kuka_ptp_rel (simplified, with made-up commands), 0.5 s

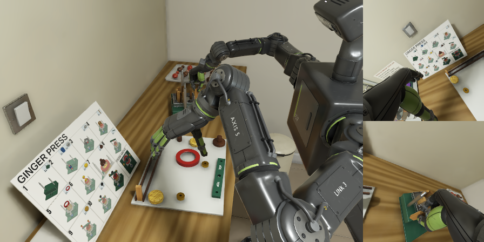R joints 99 84 -95 118 58 -79 71, 442 -428 180, 0 2 -100, 83 -55 -1, 0, tips 16 36 124, 16 57 125, 7 45 62, -10 43 56, -22 42 51. L joints 91 51 -59 121 72 -102 62, 449 195 307, 0 0 -100, -100 0 0, 96, tips 15 12 123, 21 -106 124, 4 -106 125, -13 -107 122, -28 -104 102. Torso joints 437. Base. Camera 385 726 736, 9 -84 -54, -99 -11 -1

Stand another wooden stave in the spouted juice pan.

R: PTP_REL {A1 -4.56, A2 -1.28, A3 -0.98, A4 -13.62, A5 -0.34, A6 9.63, A7 -6.65}
R: GRIP(0.0)
L: PTP_REL {A1 -0.01, A2 0.06, A3 0.03, A4 0.03, A5 0.02, A6 0.02, A7 -0.02}
